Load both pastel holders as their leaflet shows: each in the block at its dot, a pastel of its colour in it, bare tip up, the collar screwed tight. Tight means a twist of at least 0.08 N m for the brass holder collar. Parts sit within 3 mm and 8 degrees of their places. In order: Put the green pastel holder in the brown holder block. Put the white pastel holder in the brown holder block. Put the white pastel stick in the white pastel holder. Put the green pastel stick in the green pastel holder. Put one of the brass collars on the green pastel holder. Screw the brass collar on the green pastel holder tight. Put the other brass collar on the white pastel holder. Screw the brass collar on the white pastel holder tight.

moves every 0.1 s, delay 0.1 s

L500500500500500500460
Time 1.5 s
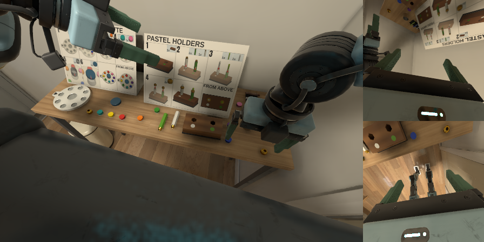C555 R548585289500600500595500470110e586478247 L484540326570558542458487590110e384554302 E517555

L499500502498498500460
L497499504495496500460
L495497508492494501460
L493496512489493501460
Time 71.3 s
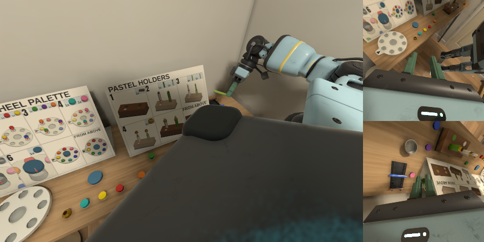C546 R557601385460589479455461420010e612552326 L391578219538563567587499452034e410556118 E446546

R490490485490516500500
R490491485490516499500
R490491485489515500500
R490492485489515500500
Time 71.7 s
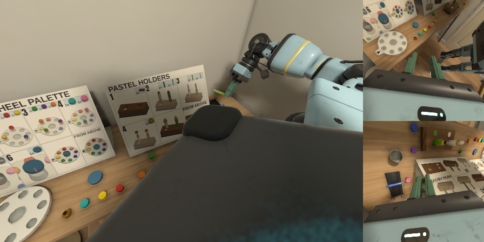C546 R553596378454585476436449443010e614552323 L391578219538563567587499451034e410556118 E446546

R490493485489515499500
R490494485489515499500
R489494485488515499500
R490494485488515499500e504501494
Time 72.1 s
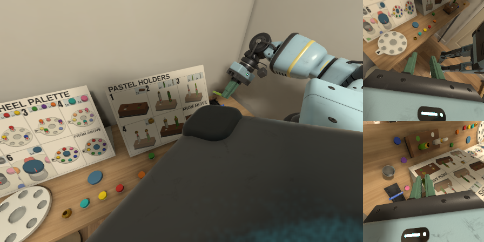C546 R548593371449582472425442468010e616551320 L391578219538563567587499451034e410556118 E446546

R490495485488514499500
R490496485488514499500
R491496486488514499500
R491496486487514499500
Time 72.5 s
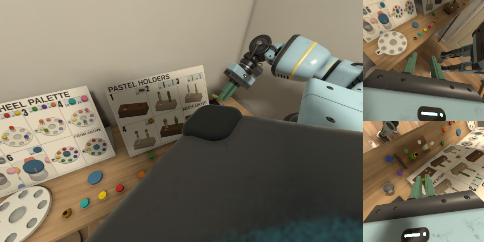C546 R543591365444577469420441497010e618551318 L391578219538563567587499452034e410556118 E446546

R490497486487514499500
R491498486487514498500
R491497487487513498500e503500495
R491498487487513498500
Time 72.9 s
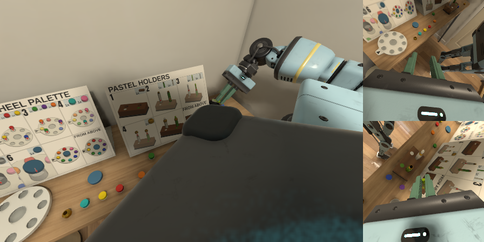C546 R539590359439572467421445525010e619549315 L391578219538563567587499451034e410556118 E446546

R492499488486512498500
R493499489486512498500
R493498489486512498500
R493499489486512498500
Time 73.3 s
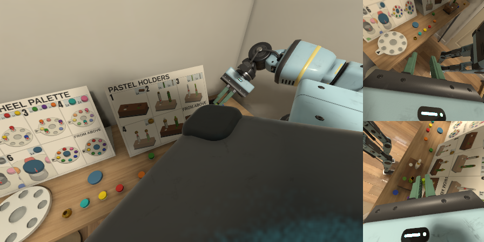C546 R536589353435567464426456551010e620549313 L391579219538563567587499452034e410556118 E446546

R493499490486512497500
R494499491486512497500e501498497
R494500492485511497500e501499498
R495500492485511497500e501498498
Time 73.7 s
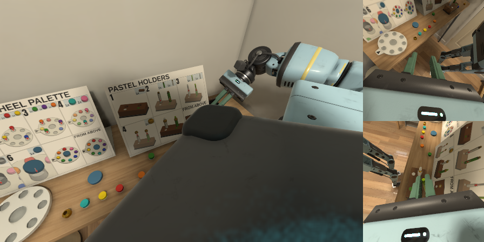C546 R533589349432563463434470569010e621547312 L391579219538563567587499452034e410556118 E446546

R495500492485511497500
R497503494487510498500
R498505496489508498500
R499508499492505498500
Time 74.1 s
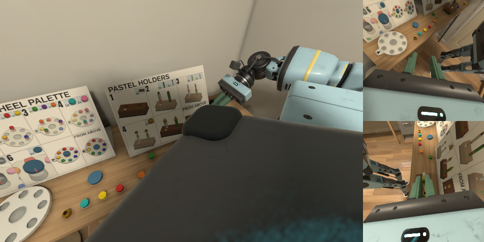C546 R531589346428557461447492585010e622545311 L391579219538563567587499452034e410556118 E446546

R500510500495503499500
R500507500
hold
hold
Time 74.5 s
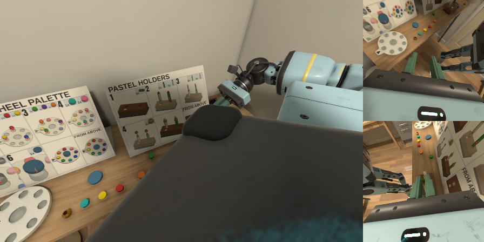C546 R530592345426554460452500588010e621545311 L391579219538563567587499452034e410556118 E446546

hold
hold
R500502500499500501500
R500504499498500503500
R500504499498500505500
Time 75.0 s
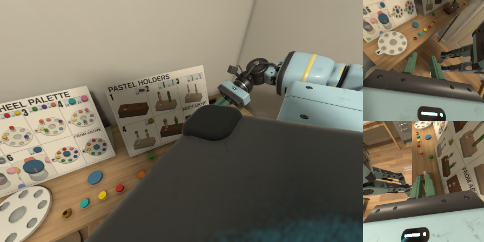C546 R530593345426554460452500588010e621545312 L391579219538563567587499451034e410556118 E446546

R500505499498500504500
R500506500
R499505500
R498504499
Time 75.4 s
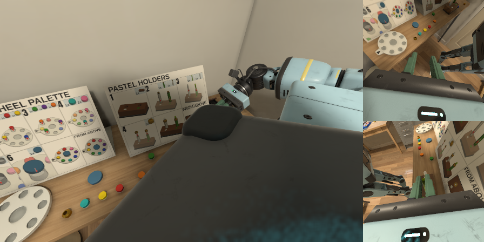C546 R530595345423549458452500588010e621547312 L391579219538563567587499451034e410556118 E446546

R498503499
R498502499
R499502499
R501502500499500502500
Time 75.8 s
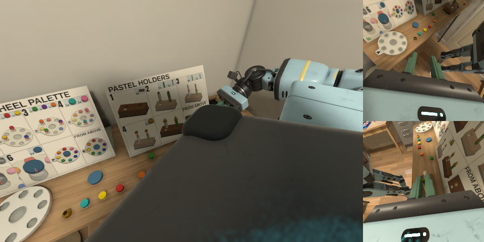C546 R529596345423549458452500588010e621547313 L391579219538563567587499451034e410556118 E446546

R502502501498500504500e500507500
R503501502497500505500
R504501502497500506500
R504502502497500506500
